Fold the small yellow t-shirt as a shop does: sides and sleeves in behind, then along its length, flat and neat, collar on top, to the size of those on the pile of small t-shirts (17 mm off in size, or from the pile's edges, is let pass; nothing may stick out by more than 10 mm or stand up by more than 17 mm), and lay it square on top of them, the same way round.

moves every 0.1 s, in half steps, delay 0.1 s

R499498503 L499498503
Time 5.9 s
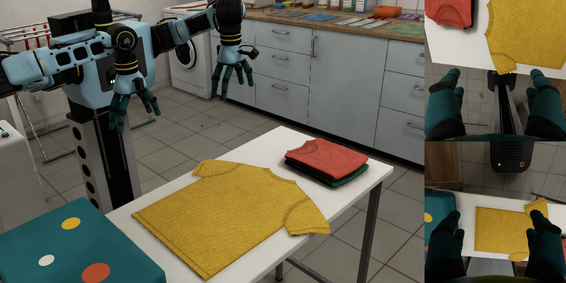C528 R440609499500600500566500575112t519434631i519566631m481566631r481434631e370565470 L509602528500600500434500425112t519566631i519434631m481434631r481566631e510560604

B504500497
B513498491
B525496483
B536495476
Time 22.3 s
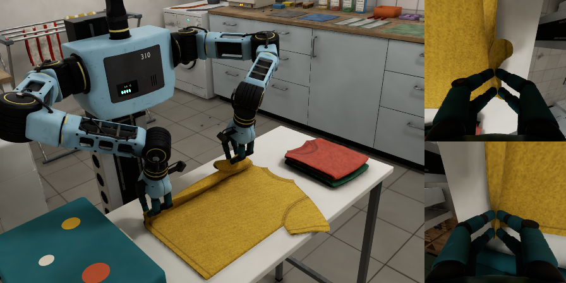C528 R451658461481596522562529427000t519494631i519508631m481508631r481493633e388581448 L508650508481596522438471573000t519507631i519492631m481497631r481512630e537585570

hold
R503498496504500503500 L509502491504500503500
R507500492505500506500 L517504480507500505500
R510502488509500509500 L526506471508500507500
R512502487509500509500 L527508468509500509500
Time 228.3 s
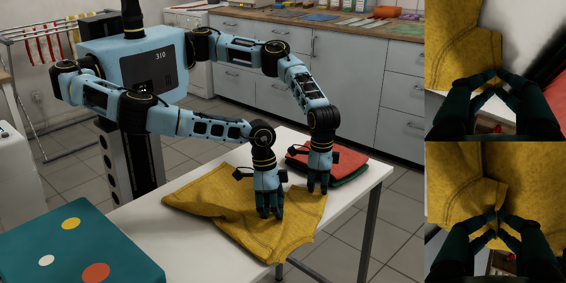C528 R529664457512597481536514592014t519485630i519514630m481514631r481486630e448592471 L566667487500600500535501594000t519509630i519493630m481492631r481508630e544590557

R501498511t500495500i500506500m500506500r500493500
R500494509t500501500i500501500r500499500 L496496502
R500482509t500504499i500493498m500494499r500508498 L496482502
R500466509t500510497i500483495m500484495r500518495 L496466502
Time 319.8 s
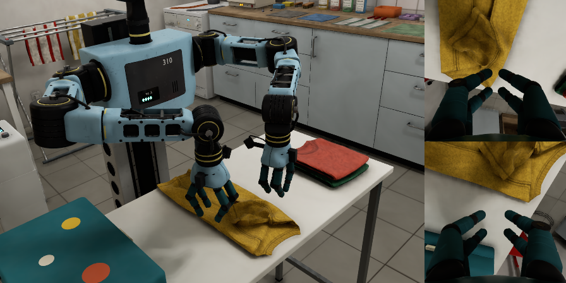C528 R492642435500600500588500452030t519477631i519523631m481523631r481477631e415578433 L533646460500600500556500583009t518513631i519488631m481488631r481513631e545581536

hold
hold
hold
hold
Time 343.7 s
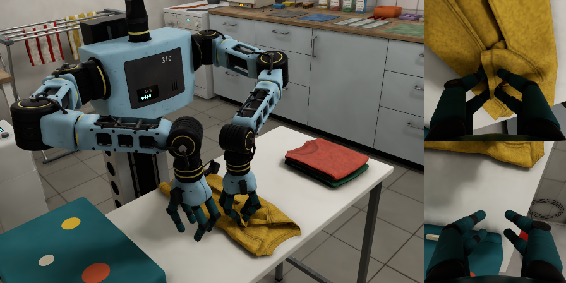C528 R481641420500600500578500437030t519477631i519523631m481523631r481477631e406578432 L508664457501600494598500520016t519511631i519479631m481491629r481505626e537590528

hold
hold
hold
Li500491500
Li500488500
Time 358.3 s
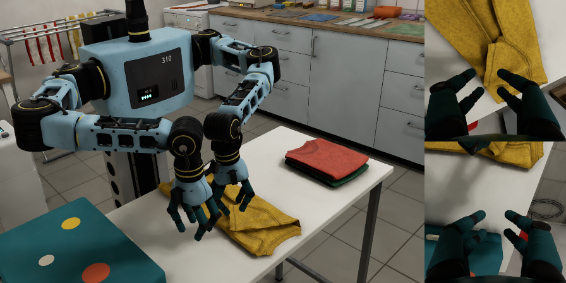C528 R481641420500600500578500437030t519477631i519523631m481523631r481477631e406579432 L505652454510599502598489518034t519511631i519461631m481472631r481511631e530584522

L496494513501498502500t500501500i500506500m500505500r500501500
L493490526i500512500m500511500
L491486536502496504500i500512500m500511500
L490482543505496504500t500501500i500512500m500511500
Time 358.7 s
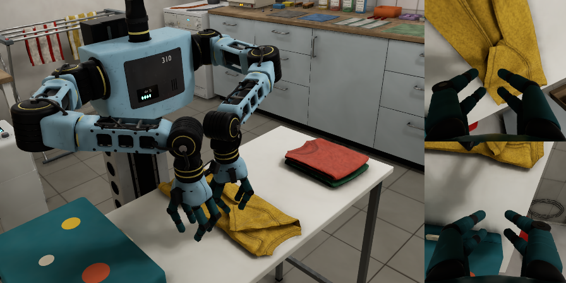C528 R481641420500600500578500437030t519477631i519523631m481523631r481477631e406579432 L504651456510600503598490519026t519512631i519469631m481480631r481512631e532584523

L488480547505494504500i500512500m500504500
L484480553505494506500i500512500m500504500
L484482557505492506500i500512500m500504500
L482484561508492507500t500497499i500503499m500504499r500496498
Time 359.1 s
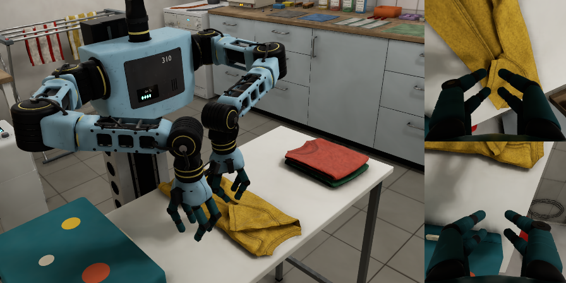C528 R481641420500600500578500437030t519477631i519523631m481523631r481477631e406579432 L502648464507600505597493522014t519512631i519482631m481486631r481512631e537582527

Re504500500 L481486564508492507500t500491496i500510495m500513495r500486494e523492524
L478490567510490506500t500501500i500504500m500501500r500501500e523494524
L477494570511490508500t500503501e524498526
Re503496501 L476496573511488508500m500496502e522502525
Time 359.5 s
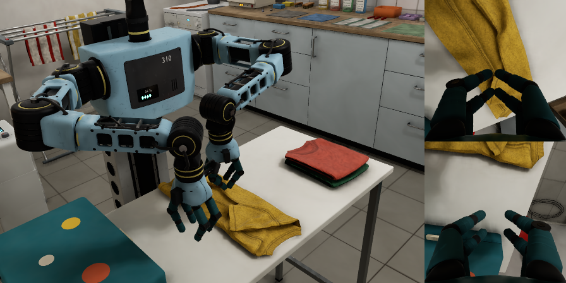C528 R481641420500600500578500437030t519477631i519523631m481523631r481477631e406579432 L498647475503600510596495527006t519510630i519488630m481490630r481509630e541581531

L477498574512488510500e522504525
L477500574513486509500
L476500575514484511500
L473502574514484511500
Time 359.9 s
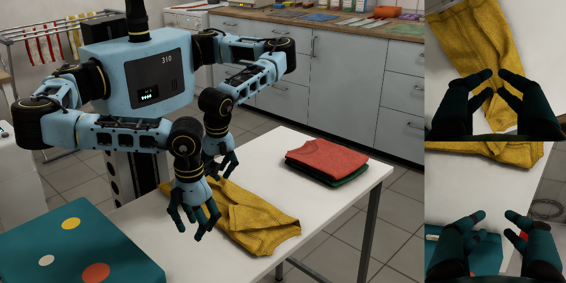C528 R481641420500600500578500437030t519477631i519523631m481523631r481477631e406578432 L494647486497599516594498534008t519512631i519488631m481488631r481512631e545582536

L473502574513484509500
L474504572513486509500
L472504568513486507500
L472506564513488507500
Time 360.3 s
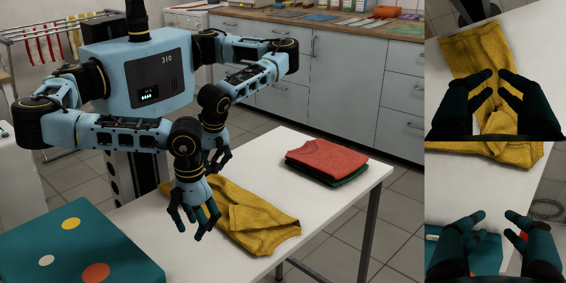C528 R481641420500600500578500437030t519477631i519523631m481523631r481477631e406578432 L490647498490597522591500542008t519512631i519488631m481488631r481512631e548584540

L470510560510490506500e510506515
L470514556510490506500
L470520551509492504500
L473524548508492503500
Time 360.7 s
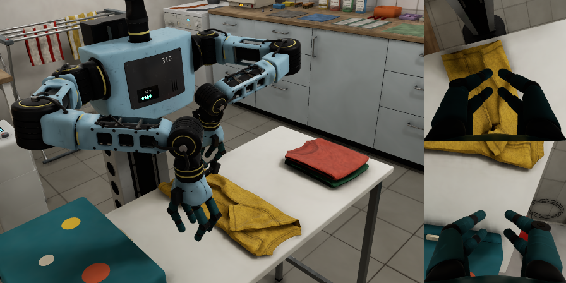C528 R481641420500600500578500437030t519477631i519523631m481523631r481477631e406578432 L485649507486596526588500547008t519512631i519488631m481488631r481512631e549585542

L474528542506494504500
L477528539505494504500
L479528533505496504500
L481524530504496503500
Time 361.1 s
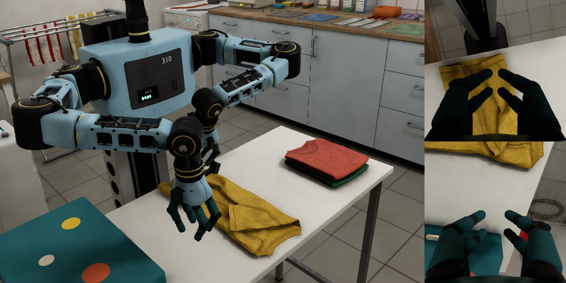C528 R481641420500600500578500437030t519477631i519523631m481523631r481477631e406578432 L481654513483594528587500550008t519512631i519488631m481488631r481512631e550588543

L486516521
L493508513
hold
hold
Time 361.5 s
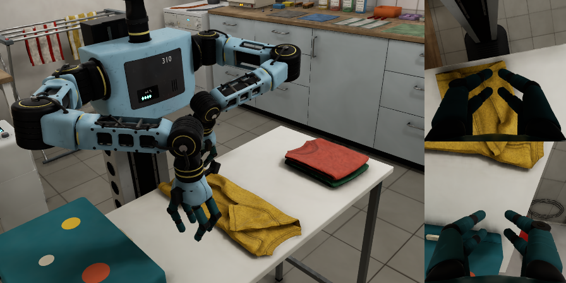C528 R481641420500600500578500437030t519477631i519523631m481523631r481477631e406578432 L479656516483594529586500551008t519512631i519488631m481488631r481512631e549590543

L499500503
hold
L498506501
L496516502
L496528502
L495534503
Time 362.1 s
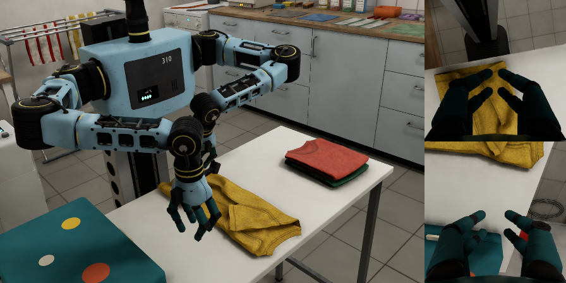C528 R481641420500600500578500437030t519477631i519523631m481523631r481477631e406578432 L479658516483594529586500551008t519512631i519488631m481488631r481512631e549591543

L496534505
L496530505
L496522506
hold
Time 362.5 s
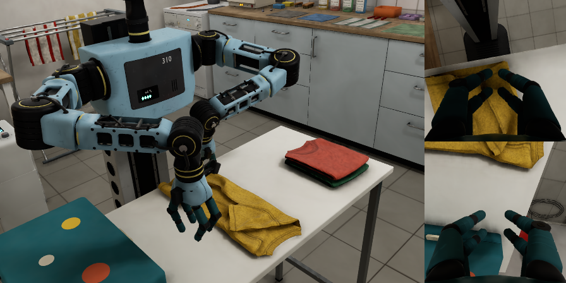C528 R481641420500600500578500437030t519477631i519523631m481523631r481477631e406578432 L478663516483594530586500551008t519512631i519488631m481488631r481512631e548594543

L499506507
L499502512
L499500516
L498500519
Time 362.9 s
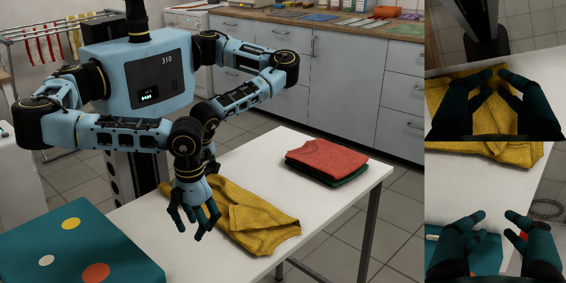C528 R481641420500600500578500437030t519477631i519523631m481523631r481477631e406578432 L478664517483594529586500551008t519512631i519488631m481488631r481512631e549594543

L501500520
L501500520
L500500518
hold
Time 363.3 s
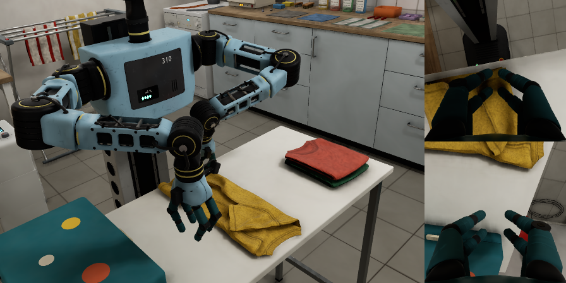C528 R481641420500600500578500437030t519477631i519523631m481523631r481477631e406578432 L478664520483594529586500551008t519512631i519488631m481488631r481512631e550594545

hold
hold
hold
L501490502
L500482500
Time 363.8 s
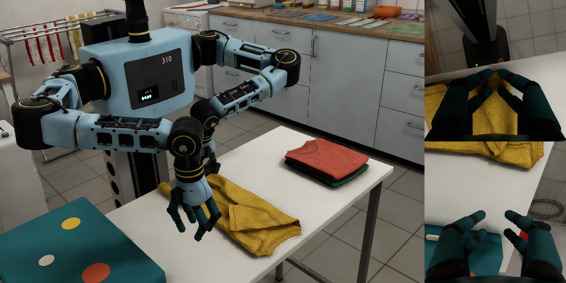C528 R481641420500600500578500437030t519477631i519523631m481523631r481477631e406578432 L478664521483594529586500551008t519512631i519488631m481488631r481512631e550594545

L498472501500498500500
L497470499500496500500
L497476499
hold
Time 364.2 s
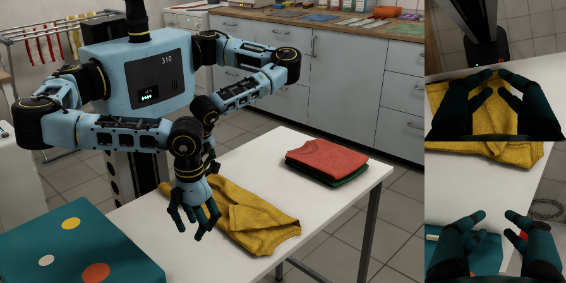C528 R481641420500600500578500437030t519477631i519523631m481523631r481477631e406578432 L478660520482594529585500552008t519512631i519488631m481488631r481512631e550592545

hold
hold
hold
L497498499500498500500t500512500i500488500m500488500r500512500
L496496497t500524500i500476500m500476500r500524500
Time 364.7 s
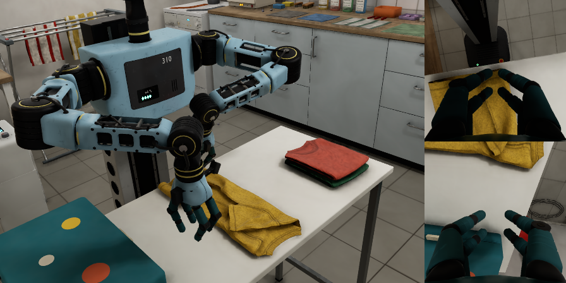C528 R481641420500600500578500437030t519477631i519523631m481523631r481477631e406578432 L478659520482594529585500552011t519514631i519486631m481487631r481514631e550592545

L495494494500496500500t500534500i500466500m500465500r500534500
L494492492500496500500t500531500i500467500m500467500r500533500e496494493
L491492491500496500500e495492489
L491494491500496500500
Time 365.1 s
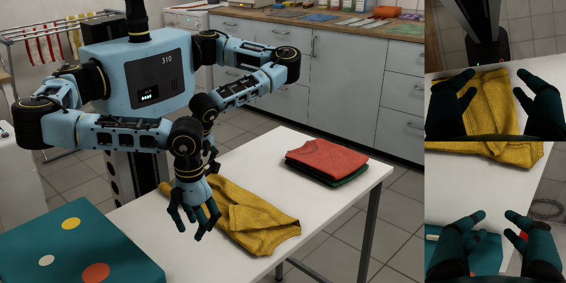C528 R481641420500600500578500437030t519477631i519523631m481523631r481477631e406578432 L477658519481594529584500554082t519550632i519452632m481452632r481548632e550591544

L490496489500494500500i500495499
L490496489500494500500
L489496488500494500500
L489496488500494500500
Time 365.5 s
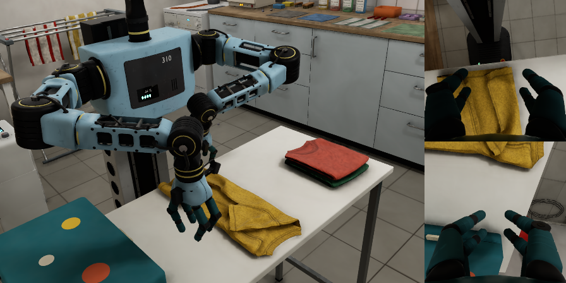C528 R481641420500600500578500437030t519477631i519523631m481523631r481477631e406578432 L475657517481594529582500557090t519553631i519447631m481447631r481553631e548591542

L489496488498494501500
L489498488498494501500
L489500488498494501500
L489500488500494500500
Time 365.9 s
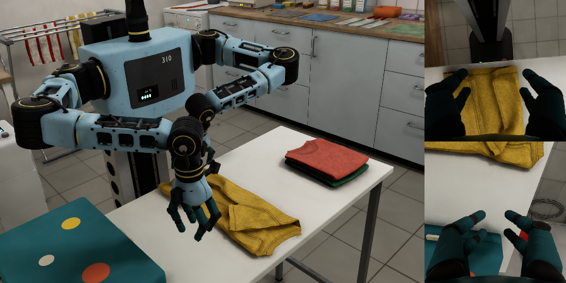C528 R481641420500600500578500437030t519477631i519523631m481523631r481477631e406578432 L473657514479594527580500559090t519553631i519447631m481447631r481553631e547592541

L487502488500494500500
L487504488500494500500
L488506490
L490506489500496500500
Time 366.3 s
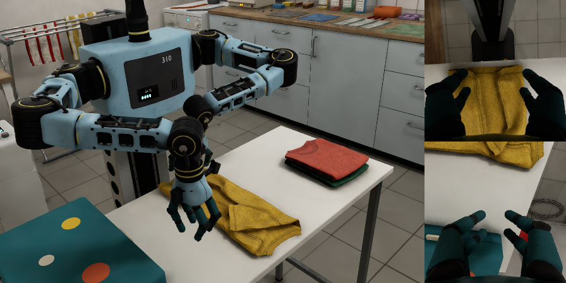C528 R481641420500600500578500437030t519477631i519523631m481523631r481477631e406578432 L472658512479594527578500562090t519553631i519447631m481447631r481553631e546592539

L491508491500496500500
L491508491500496500500
L491508491497496499500
L492508493497496499500
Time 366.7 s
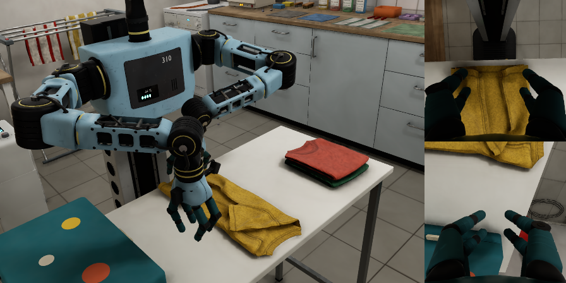C528 R481641420500600500578500437030t519477631i519523631m481523631r481477631e406578432 L470659510478594527577500564090t519553631i519447631m481447631r481553631e545593537

L493508495
L494508496500496500500
hold
hold
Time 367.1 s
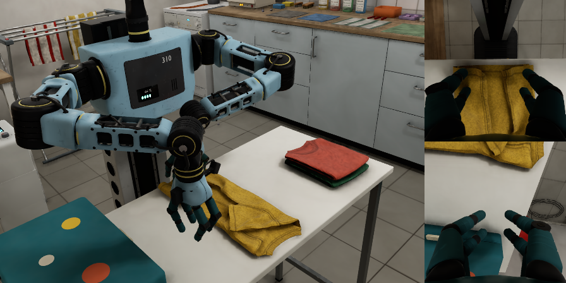C528 R481641420500600500578500437030t519477631i519523631m481523631r481477631e406578432 L469660509478594526576500565090t519553631i519447631m481447631r481553631e544594536

hold
hold
L499508503
L499516503
L499522503
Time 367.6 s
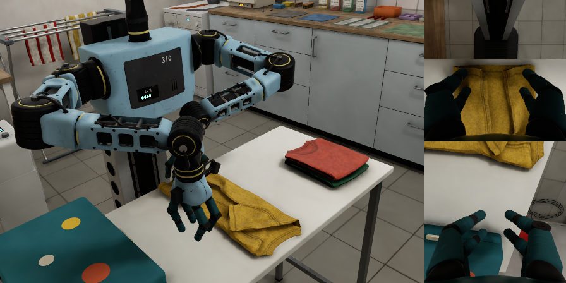C528 R481641420500600500578500437030t519477631i519523631m481523631r481477631e406578432 L469662509478594526576500565090t519553631i519447631m481447631r481553631e544595536

L501522502
L500518500
L500514500
L499510503
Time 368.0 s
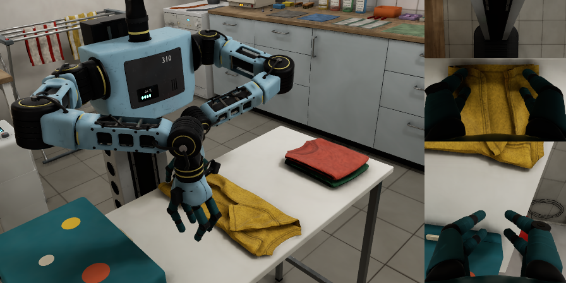C528 R481641420500600500578500437030t519477631i519523631m481523631r481477631e406578432 L469665509478594526576500565090t519553631i519447631m481447631r481553631e543596536

L499506503
hold
hold
B499500500
B491501500
